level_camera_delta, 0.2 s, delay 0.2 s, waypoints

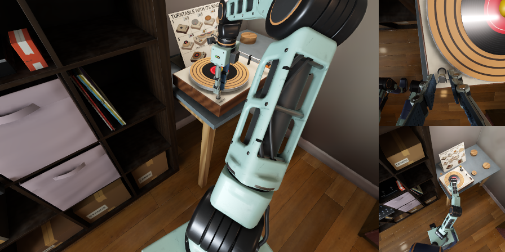R 127 449 625, 0 100 0, 64 0 77, 28. Base. Head -29 48. Camera 1391, 0 74 67, 100 0 0

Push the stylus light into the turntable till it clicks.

R500484499500500501500 B500500500 E501500
